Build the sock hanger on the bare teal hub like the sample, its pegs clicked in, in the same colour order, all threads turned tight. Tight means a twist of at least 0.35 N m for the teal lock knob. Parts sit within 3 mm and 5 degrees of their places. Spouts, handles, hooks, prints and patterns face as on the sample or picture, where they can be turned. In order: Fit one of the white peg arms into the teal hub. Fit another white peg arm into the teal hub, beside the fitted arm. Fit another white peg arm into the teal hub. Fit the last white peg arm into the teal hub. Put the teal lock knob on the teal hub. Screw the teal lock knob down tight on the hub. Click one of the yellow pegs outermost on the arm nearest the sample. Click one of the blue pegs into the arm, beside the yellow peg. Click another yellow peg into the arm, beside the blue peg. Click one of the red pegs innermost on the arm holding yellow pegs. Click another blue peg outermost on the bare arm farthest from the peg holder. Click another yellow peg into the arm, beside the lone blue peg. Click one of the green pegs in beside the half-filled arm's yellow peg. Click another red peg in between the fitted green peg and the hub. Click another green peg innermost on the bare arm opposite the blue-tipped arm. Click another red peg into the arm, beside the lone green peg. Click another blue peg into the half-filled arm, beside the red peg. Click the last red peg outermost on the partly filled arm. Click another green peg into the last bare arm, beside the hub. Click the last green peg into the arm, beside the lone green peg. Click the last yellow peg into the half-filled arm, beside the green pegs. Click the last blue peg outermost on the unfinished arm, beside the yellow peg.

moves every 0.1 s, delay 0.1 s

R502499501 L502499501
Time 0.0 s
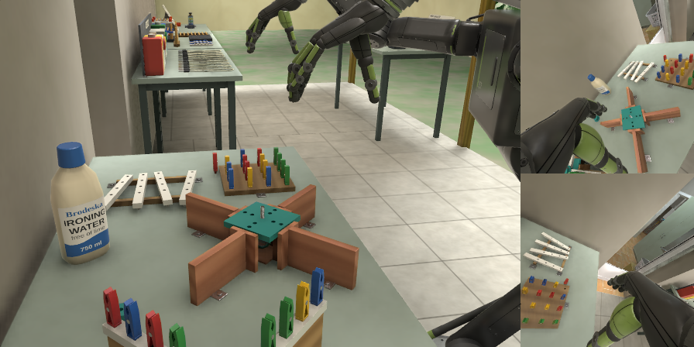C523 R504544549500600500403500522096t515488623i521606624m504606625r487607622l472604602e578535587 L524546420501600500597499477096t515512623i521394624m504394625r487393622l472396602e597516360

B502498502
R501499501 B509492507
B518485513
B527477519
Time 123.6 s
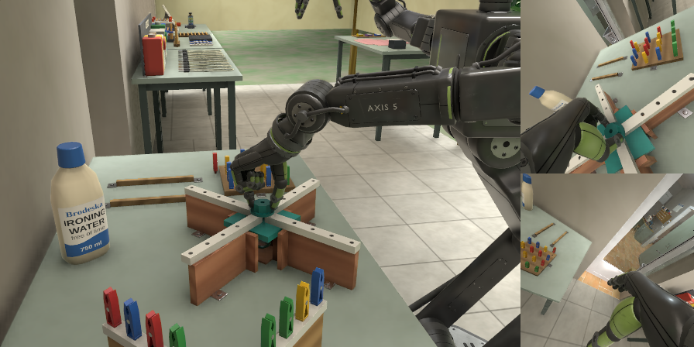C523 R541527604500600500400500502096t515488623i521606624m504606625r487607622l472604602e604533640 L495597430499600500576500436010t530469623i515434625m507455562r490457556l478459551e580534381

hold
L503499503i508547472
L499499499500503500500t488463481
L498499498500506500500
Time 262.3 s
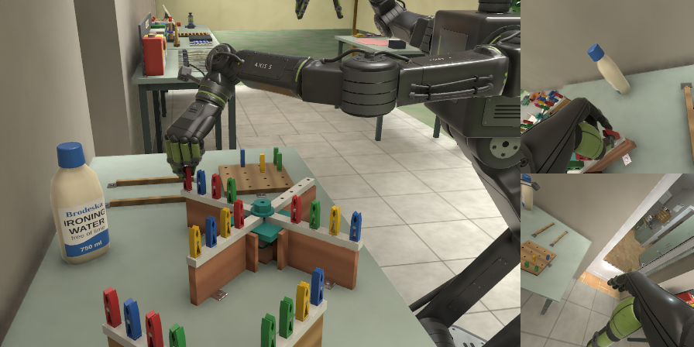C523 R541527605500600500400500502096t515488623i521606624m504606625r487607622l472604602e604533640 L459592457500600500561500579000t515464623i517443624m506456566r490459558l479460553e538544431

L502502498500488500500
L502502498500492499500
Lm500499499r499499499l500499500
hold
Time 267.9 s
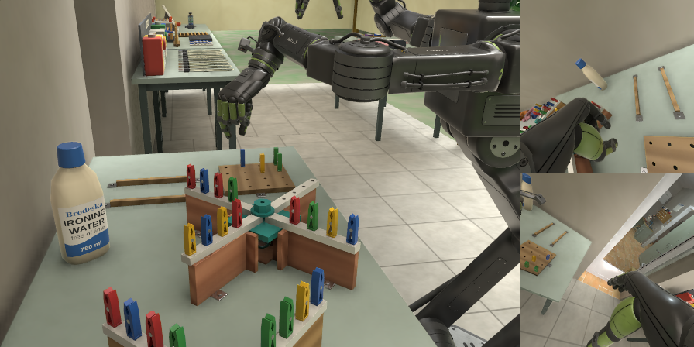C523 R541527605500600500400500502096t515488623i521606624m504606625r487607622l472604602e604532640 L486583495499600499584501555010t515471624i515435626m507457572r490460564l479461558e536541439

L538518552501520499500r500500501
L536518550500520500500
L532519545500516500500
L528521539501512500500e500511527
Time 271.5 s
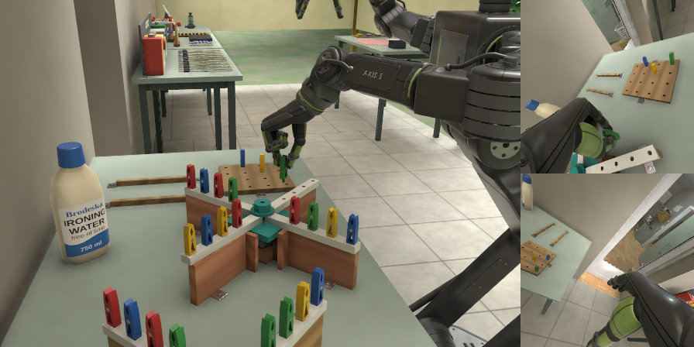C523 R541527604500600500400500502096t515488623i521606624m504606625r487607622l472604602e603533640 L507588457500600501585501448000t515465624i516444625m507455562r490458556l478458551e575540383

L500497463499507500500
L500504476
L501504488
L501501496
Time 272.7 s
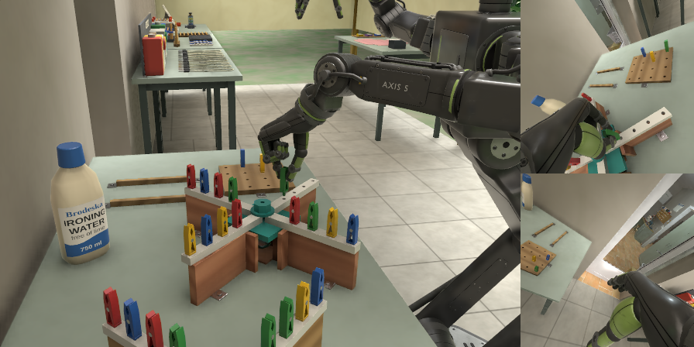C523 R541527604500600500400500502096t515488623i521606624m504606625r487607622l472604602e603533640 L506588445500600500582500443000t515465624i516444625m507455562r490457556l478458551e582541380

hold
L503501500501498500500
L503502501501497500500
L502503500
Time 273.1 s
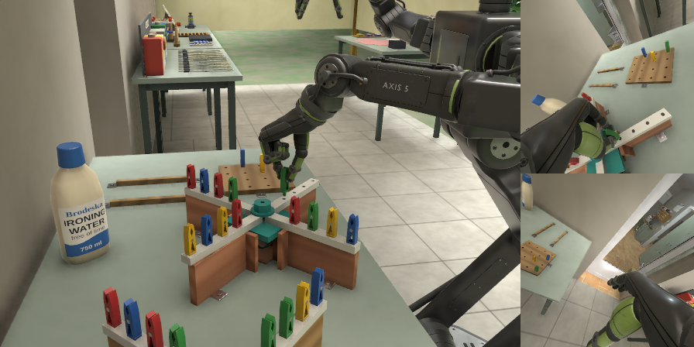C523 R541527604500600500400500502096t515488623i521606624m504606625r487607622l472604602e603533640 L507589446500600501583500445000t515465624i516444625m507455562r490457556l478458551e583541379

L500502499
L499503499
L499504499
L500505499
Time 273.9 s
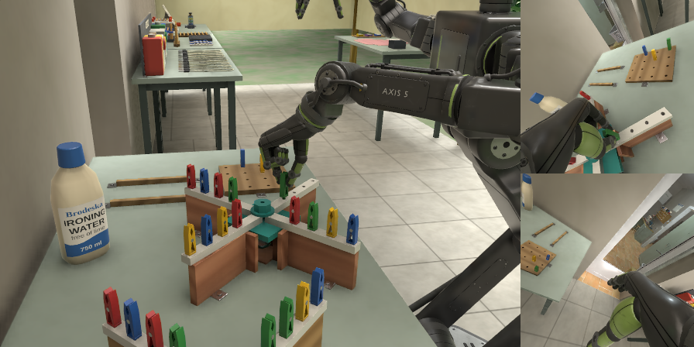C523 R541527605500600500400500502096t515488623i521606624m504606625r487607622l472604602e603533640 L506591446499600501584501445000t515465624i516445625m507455562r490457556l478458551e582542380

L501506498
L501509498
L501511497
L502513497
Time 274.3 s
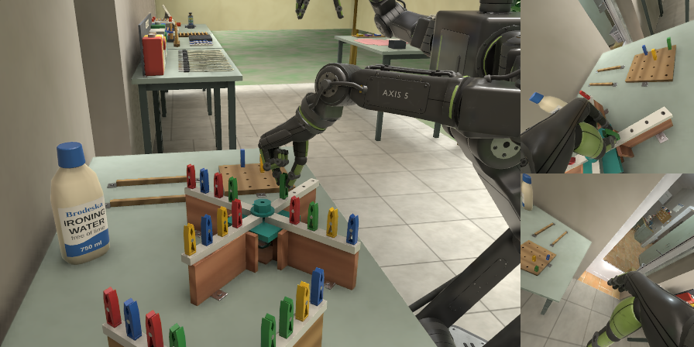C523 R541527605500600500400500502096t515488623i521606624m504606625r487607622l472604602e603533640 L506593445499600501584501445000t515465624i516445625m507455562r490457556l478458551e582542380

L502513497
L502515497
hold
hold
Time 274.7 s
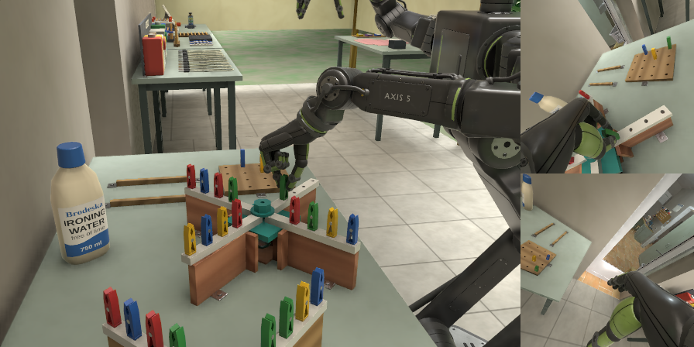C523 R542527605500600500400500502096t515488623i521606624m504606625r487607622l472604602e603533640 L506593445498600501584502445000t515464624i516445625m507455562r490457556l478458551e583542379

L501515497
hold
L501513497t501488496i502513495
L501507498t501496499i501504499e499496500
L501501499t500501500i500499500e500497500
L500498500t500503500i500497500e499498500
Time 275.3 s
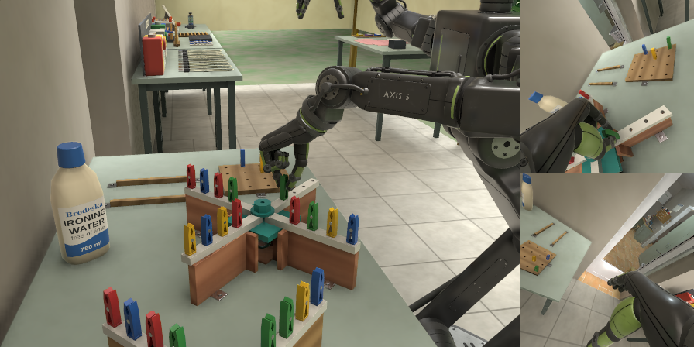C523 R541527605500600500400500502096t515488623i521606624m504606625r487607622l472604602e604532640 L506593445499600501584501445001t515465624i516443626m507455562r490457556l478458551e582541380

L501494500t500505500i499496500
L501479501t500506500i499492500m500501505r500502503l500502504
L502465507500499500500t500504500i499494500m500501504r500501503l500501503
L502467526500495500500t500501500m499501507r500502506l501502506
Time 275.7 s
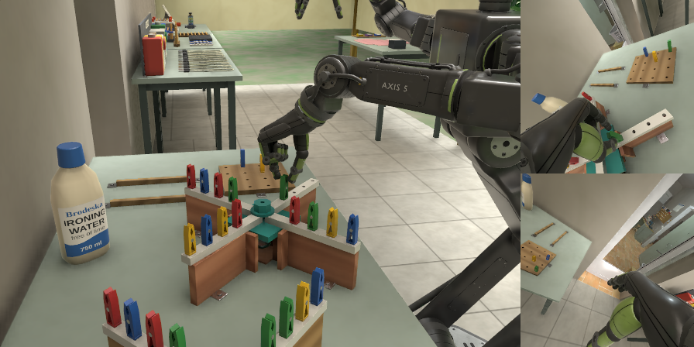C523 R541527604500600500400500502096t515488623i521606624m504606625r487607622l472604602e604532640 L506585447500600501584500446010t515472624i515436625m507456566r490458559l478460553e581539380

L501478546500490500500m499500504r500501504l501500503
L499492558500486500500r500500503l500500503
L499504562500484500500m500500502r500500502l500500502e451494534
L500512563501483500500m500500502r500500502
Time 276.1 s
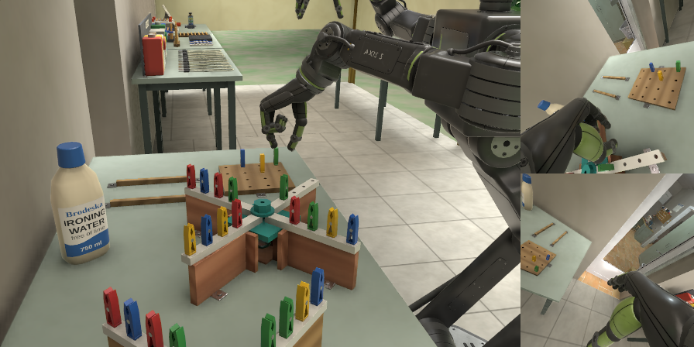C523 R541527605500600500400500502096t515488623i521606624m504606625r487607622l472604602e604532640 L506581470500600500593500462010t515471624i515435625m506457570r490459563l478460558e564537391

L501513562501483501500m500500502r500500502
L502513560500484500500m500500502r500500502l501500501
L501513561500484500500m500500502r500501501e459502564
L500513561501483500500m500500502r500501501
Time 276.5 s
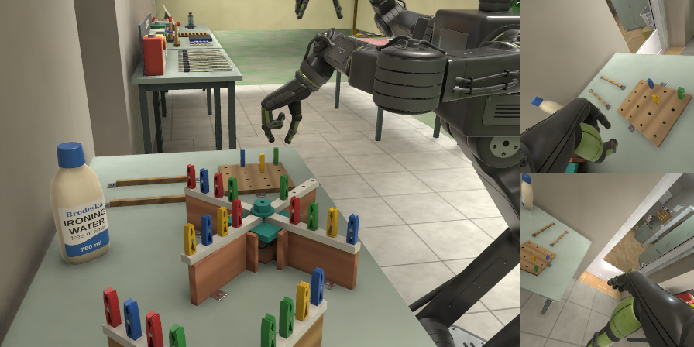C523 R541527605500600500400500502096t515488623i521606624m504606625r487607622l472604602e604533640 L506587497500600500599500486010t515471624i515435625m506457572r490459565l479460559e544538417

L501513562501483500500l500501501
L502513561501484500500
L501514559500485500500e490507575
L501514554500488500500
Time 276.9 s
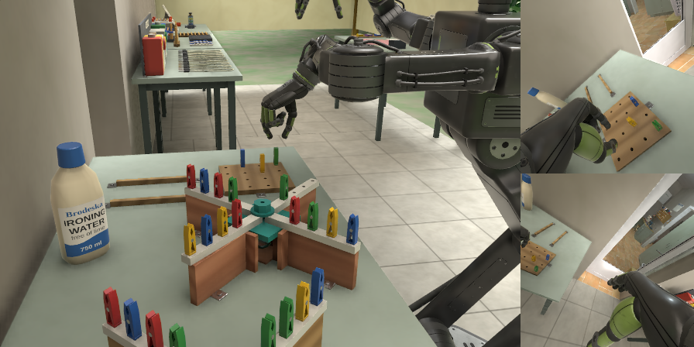C523 R541527605500600500400500502096t515488623i521606624m504606625r487607622l472604602e603533639 L506594524501600500599499512010t515471624i515435625m506457574r490460566l479461560e535541449

L502515546500492501500
L502518529501496501500
L501519514
L501512504
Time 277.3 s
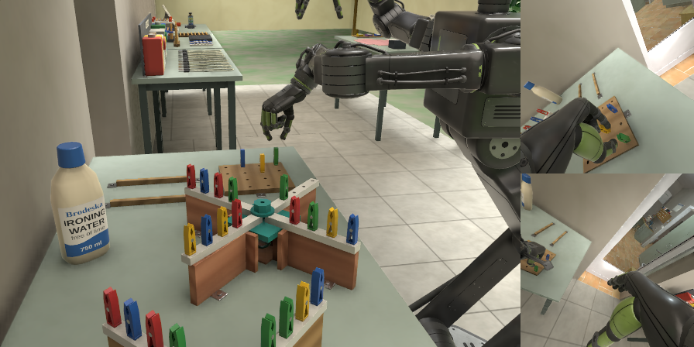C523 R541527605500600500400500502096t515488623i521606624m504606625r487607622l472604602e603533639 L507601539500600500598500520010t515471624i515435625m506457574r490460566l479461560e537547466

hold
L501499500
hold
L501501499
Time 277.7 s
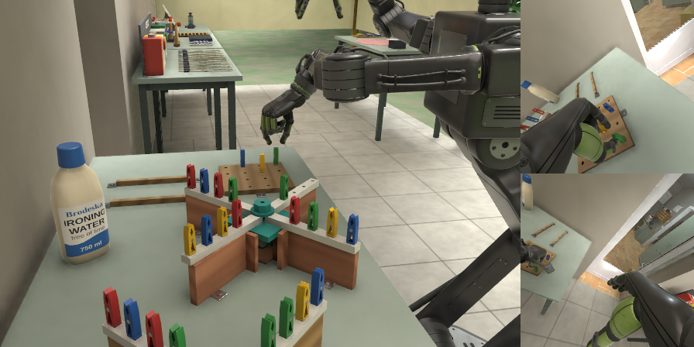C523 R541527605500600500400500502096t515488623i521606624m504606625r487607622l472604602e603533639 L507603539500600500598500519010t515471624i515435625m506457574r490460566l479461560e537547466

L501509499
L500518499500499500500t500501500e504521503
L500518499t500496500i500505499r500500499l500500499
L501514499i501505500r500500501l501500500
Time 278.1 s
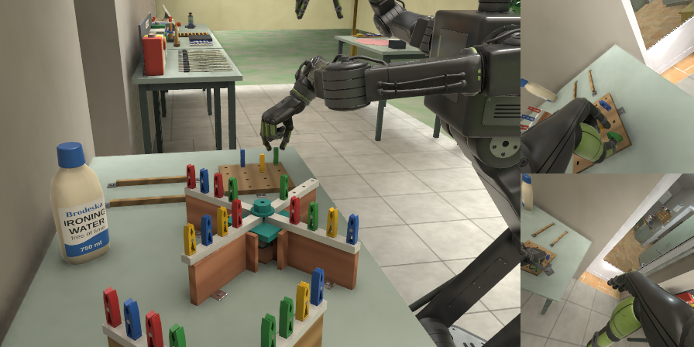C523 R541527605500600500400500502096t515488623i521606624m504606625r487607622l472604602e604532640 L507609539500600500598500520009t515471624i515436625m506457574r490460566l478461560e538553467

L501507499r500500501
L502501499t500497500i500503500r500500501
Lt500497500i500505500
Lt500497500r500500499
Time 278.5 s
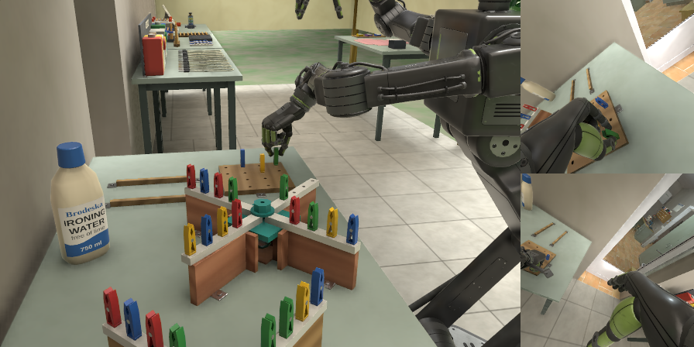C523 R541527605500600500400500502096t515488623i521606624m504606625r487607622l472604602e604532640 L507611539500600500598500520002t515466624i516441625m506457574r490460567l479461560e538555467

Lt500497500i501505500
Lt500495499i501505498l500500499
Lt501489496i502511495m500500497r500500497l500500498
L501497499t502484494i503516493l500500497
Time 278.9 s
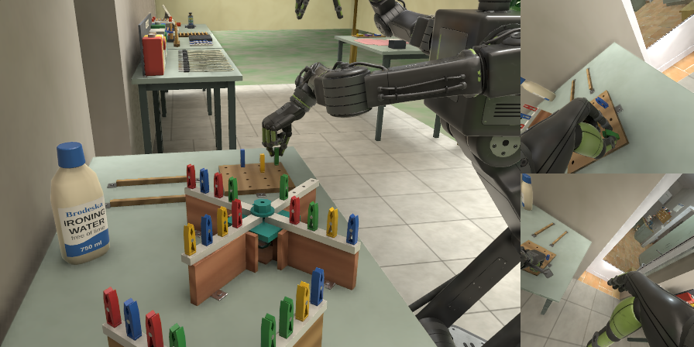C523 R541527605500600500400500502096t515488623i521606624m504606625r487607622l472604602e604532640 L507611539500600500598500520000t515465624i516444625m506457573r490460565l479461559e538555467

L500488499i503515494m500500497r500500497
L501478494500501500500t501484494i502515494m500500497r500500497l501499497
L503476472500505500500m500500497r500500497
L505477449500510500500t502485495m500500497r500500497l501499498e494487441
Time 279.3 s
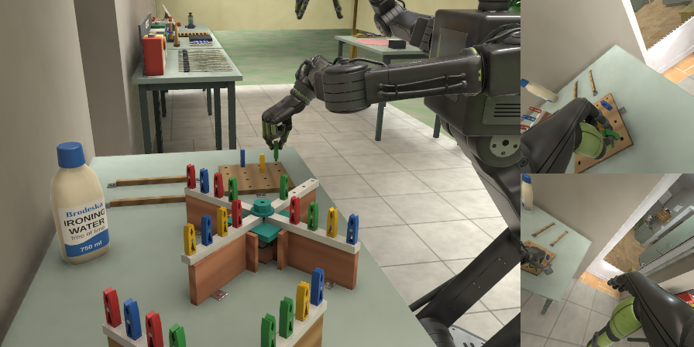C523 R541527605500600500400500502096t515488623i521606624m504606625r487607622l472604602e604532640 L507604535500600500599500517000t515464624i516444625m506457569r490460561l479460555e537551461

L505481436500515500500m500500497r500500497l500500498e499484427
L506485434500519500500
L507486435500520499500m500500497r500499498l500500498
L506486437499520500500
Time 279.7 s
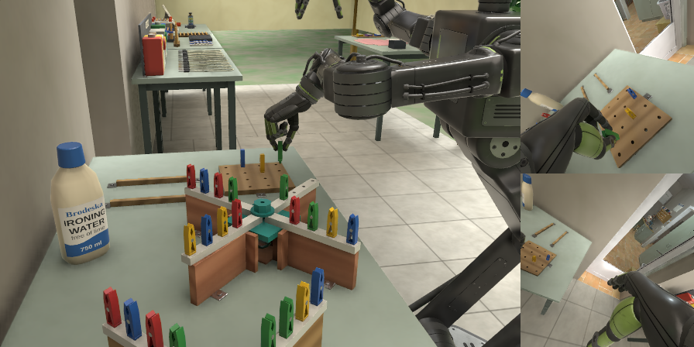C523 R541527604500600500400500502096t515488623i521606624m504606625r487607622l472604602e603532640 L509597506500600500600500491000t515464624i516444625m506456566r490460558l479460553e540546426

L506486437499521500500e537488426
L506486436499521500500m500499498r499499499l500499499e545486432
L506486434500520500500
L506488435500520499500
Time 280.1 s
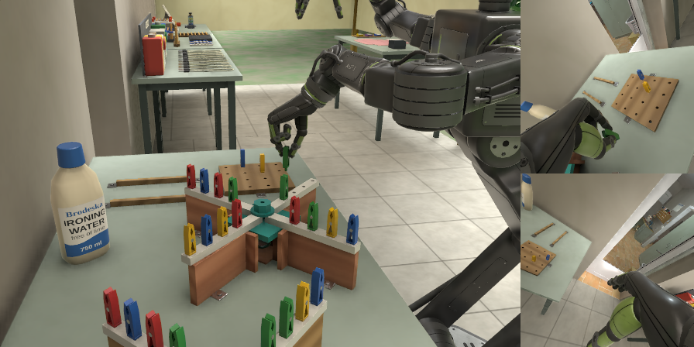C523 R541527605500600500400500502096t515488623i521606624m504606625r487607622l472604602e604533640 L511591479500600500592500460000t515464624i516444625m507456563r490459557l479459552e559541395

L505488440499517500500r500499499l500499499
L504490448499513500500
L503497460
L502504473500502500500
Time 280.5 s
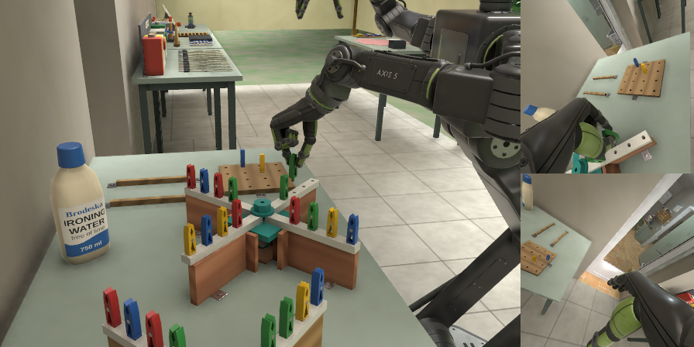C523 R541527604500600500400500502096t515488623i521606624m504606625r487607622l472604602e604532640 L512587456500600500583500444000t515464624i516444625m507455563r490458556l478458551e578540381

L502504487
hold
hold
hold
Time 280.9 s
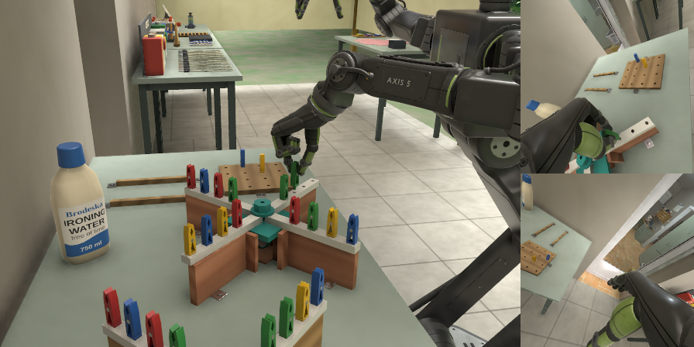C523 R541527604500600500400500502096t515488623i521606624m504606625r487607622l472604602e604532640 L512589453500600500582500443000t515464624i516444625m507455563r490458556l478458551e581540380

L502502500500500501500
L502504500501499502500
L501505499
L500505499501500501500
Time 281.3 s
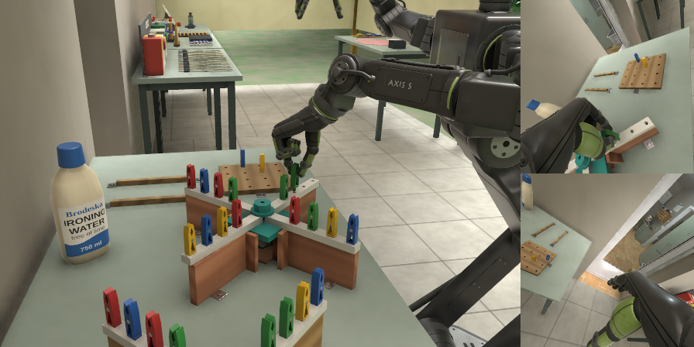C523 R541527604500600500400500502096t515488623i521606624m504606625r487607622l472604602e604532640 L512590453498600501583502444000t515464624i516444625m507455563r490458556l478458551e582541380

L500505499
L501505499
L501505499
L501504499
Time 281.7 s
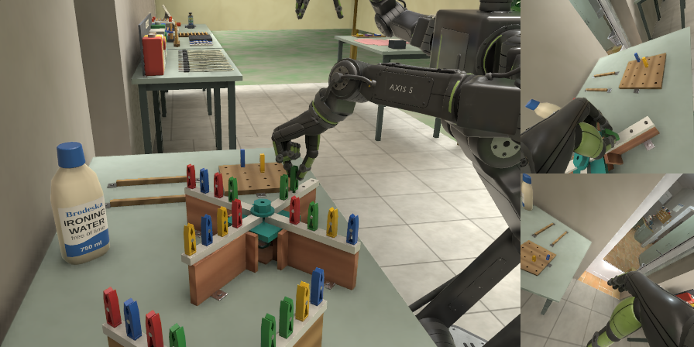C523 R541527605500600500400500502096t515488623i521606624m504606625r487607622l472604602e604532640 L512591453497600502583503444000t515464624i516444625m507455563r490458556l478458551e582541380

hold
hold
L501506498
L501509497
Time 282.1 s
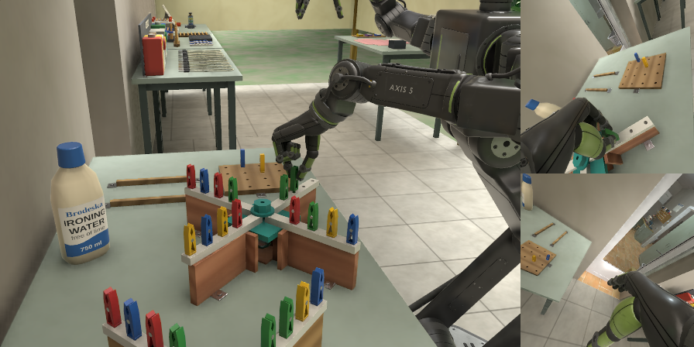C523 R541527605500600500400500502096t515488623i521606624m504606625r487607622l472604602e604532640 L512592453497600502583504444000t515464624i516444625m507455563r490458556l478458551e582542380

L502511497
L502513497
L501513497
L501515497
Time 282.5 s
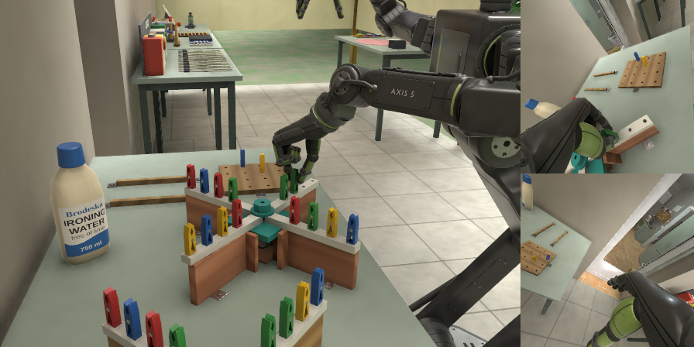C523 R541527605500600500400500502096t515488623i521606624m504606625r487607622l472604602e604532640 L512593453496600502582504444000t515464623i516444625m507455563r490458556l478458551e583542379

hold
hold
hold
L501507498t501489497i502512496
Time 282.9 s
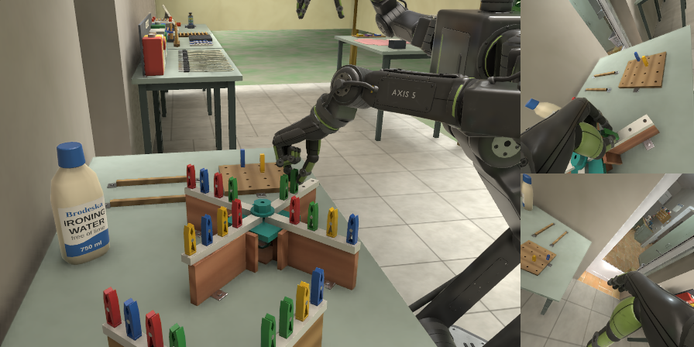C523 R542527605500600500400500502096t515488623i521606624m504606625r487607622l472604602e604532640 L512593453496600502582505444000t515464623i516444625m507455563r490458556l478458551e583542379

L501500499t500496499i500504499
L500498500t500501500i500499500
L500494500t500503500i500497500e498493500
L501479500t500504500i499496500e499490500
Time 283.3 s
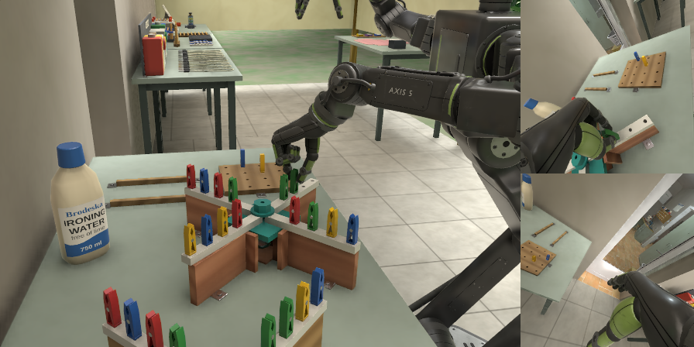C523 R541527604500600500400500502096t515488623i521606624m504606625r487607622l472604602e604533640 L512592453498600502583503444003t515466624i516441625m507455563r490458556l478458551e582541380

L500463504500499500500
L497463521500493500500i499497500m500500501
L493470540500486500500t500501500i500497500m500502504r500502503l500501501
L489487553500483499500t500502500m500501507r500502506l501502505
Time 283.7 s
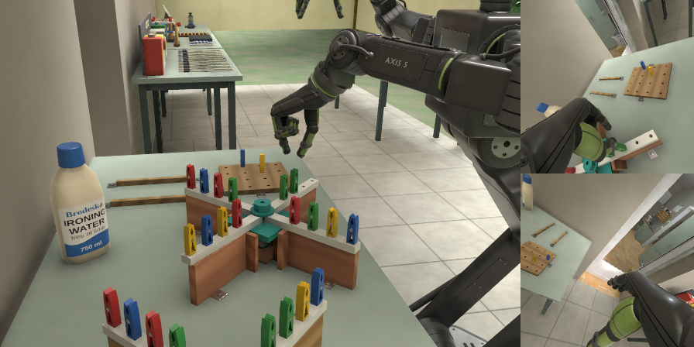C523 R541527604500600500400500502096t515488623i521606624m504606625r487607622l472604602e604532640 L511579459498600502587503450007t515469624i515438625m507456563r490458556l478458551e578538382

L487502559500482499500i500498500m500500505r500501505l500502504e442494545
L487513560500481500500m500500503r500500503l500501503e444497553
L489517559500480500500m500500502r500500502l500500504e448502562
L490518558500480500500t500501501m500500502r500500502l501500504e455506566
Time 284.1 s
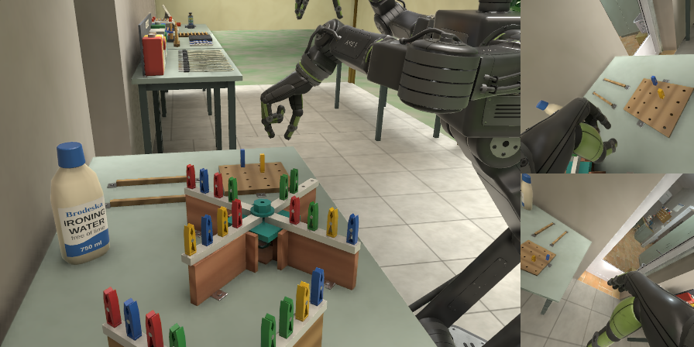C523 R540527605500600500400500502096t515488623i521606624m504606625r487607622l472604602e604532640 L505582488499600500598501480009t515470624i515435625m507457570r490460562l478461556e549535408

L489518558501481500500m500500502r500500502e463506571
L489518559501481500500m500500502r500500502
L489519556501482499500m500500502r500500502l500500501
L491520551501485500500m500500502
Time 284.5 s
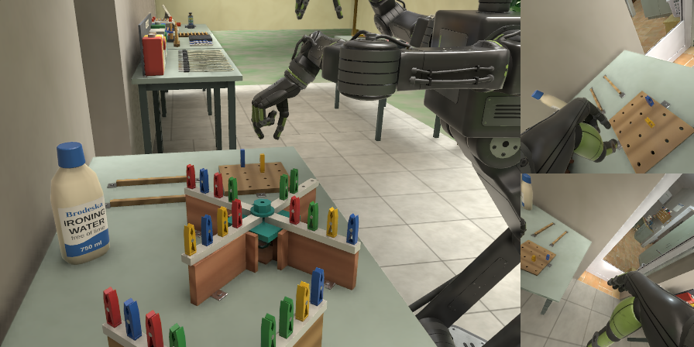C523 R541527605500600500400500502096t515488623i521606624m504606625r487607622l472604602e604533640 L500591514500600500600500509010t515471625i515435625m507457572r490460565l479461559e536539439

L493523541500489500500m499500502r500500501
L496524524500494500500e499511535
L499523509m500499501
L500513501
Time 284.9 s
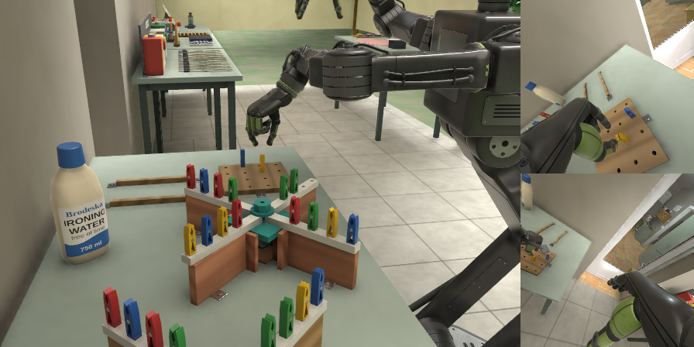C523 R541527605500600500400500502096t515488623i521606624m504606625r487607622l472604602e603532640 L497601526501600499598500520010t515471625i515435625m506457574r490460566l478461560e536545455

L501504499
hold
hold
L501509500
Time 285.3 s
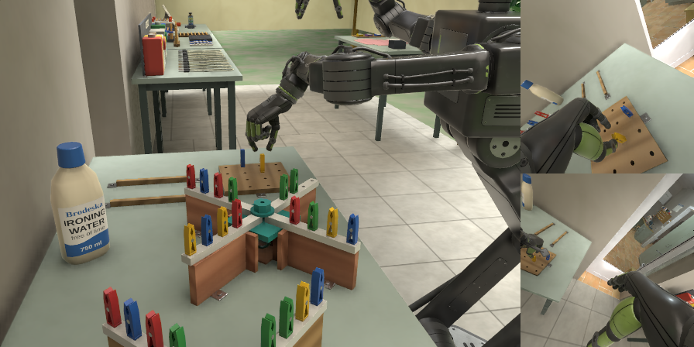C523 R541527605500600500400500502096t515488623i521606624m504606625r487607622l472604602e604532640 L497603526500600500598500519011t515471625i515435625m507456574r490460566l478461560e536546455

L501518500t501498500
L501519499t501493498i501505499m500500499r500500499l501500499
L501514498t500494500i500504500m499500500r500500501l501500500
L502506499
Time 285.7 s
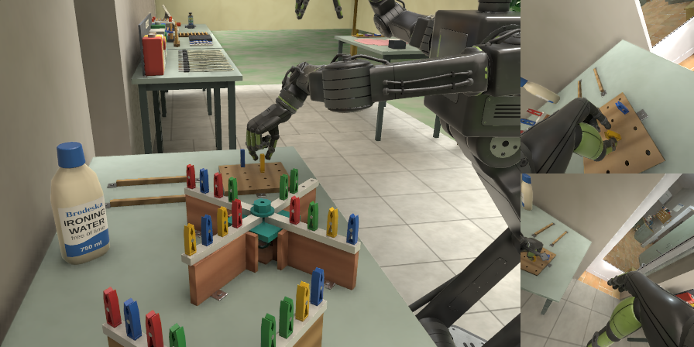C523 R541527605500600500400500502096t515488623i521606624m504606625r487607622l472604602e603532640 L497610526500600500598500519004t515466624i516439625m506456574r490460566l479461559e536550455

L501501499t500498501i500503501r500500501
Lt500495500i500504500
Lt500494500i500505500
Lt500497499i500504499
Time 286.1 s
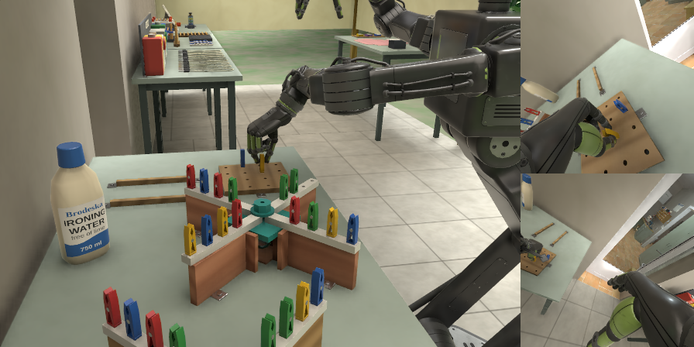C523 R541527605500600500400500502096t515488623i521606624m504606625r487607622l472604602e603532640 L497611526500600500598500519000t515464625i516441626m506456574r490460566l479461560e536551455

Lt501491496i502510496m501500498r500500498l500500498
L501499499t502485494i503516494m501500497r500500497
L501497499t502482493i503517493r500500497l500500497
L501488499m500500497r500500497
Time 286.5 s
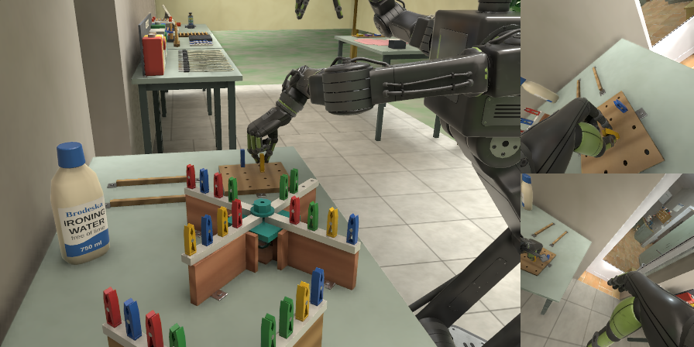C523 R541527605500600500400500502096t515488623i521606624m504606625r487607622l472604602e603532640 L497611526500600500598500519000t515463624i516442625m507456572r490460564l479461558e536551455

L502478495500502500500m500500497r500500497l501500498
L509474475500508500500m500500497r500500497l501499498e499483468
L516475454500514500500e503481442
L519479441500519500500m500500497r500500497l500500498e511483427
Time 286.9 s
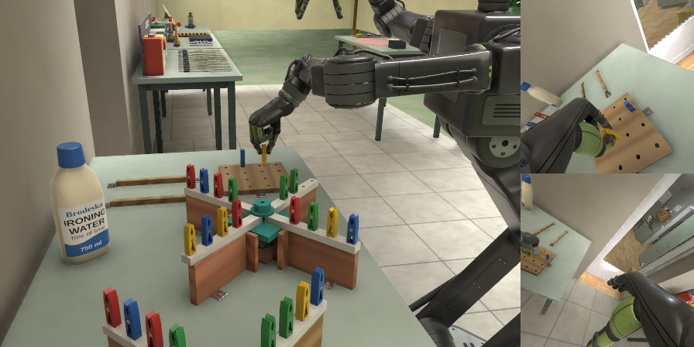C523 R541527605500600500400500502096t515488623i521606624m504606625r487607622l472604602e604532640 L499602519500600499599500511000t515463624i516443625m507456569r490460561l479460555e536546449

L520483439500522500500e521487423
L521483440500524500500m500500497r500499497l500500498e530488423
L520483442500524500500
L521485441499524499500m500500497l500499498
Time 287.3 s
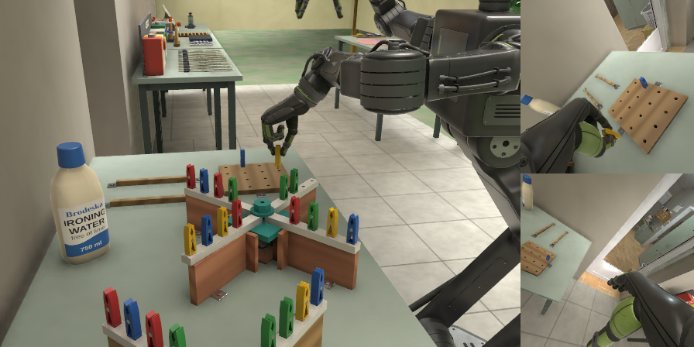C523 R541527604500600500400500502096t515488623i521606624m504606625r487607622l472604602e604532640 L507594493499600500598501478000t515463624i516443625m507456566r491460558l479460553e544540416

L520484441500524499500
L518485446500521500500m500499498r499499499l500499499
L515488452500516500500
L512496464500509500500
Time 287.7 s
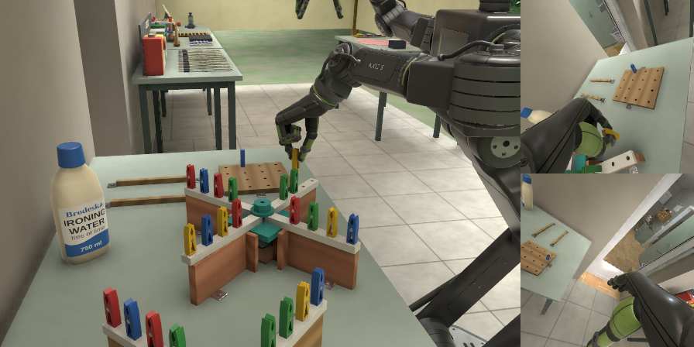C523 R541527604500600500400500502096t515488623i521606624m504606625r487607622l472604602e604532640 L516588467500600500584500445000t515463624i516443625m507455563r490458556l478459551e572537385

L508503476r500498499
L505504488499501499500
hold
hold
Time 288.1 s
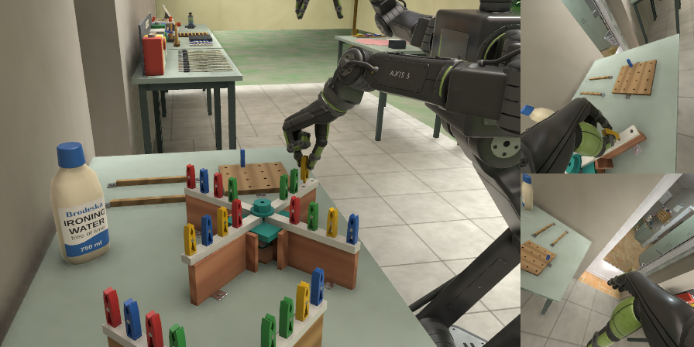C523 R541527604500600500400500502096t515488623i521606624m504606625r487607622l472604602e604532640 L518589460500600500582500443000t515463624i516443625m507455563r490457556l478459551e579538381

hold
L501501498501499502500
L502502497502498504500
L502504497
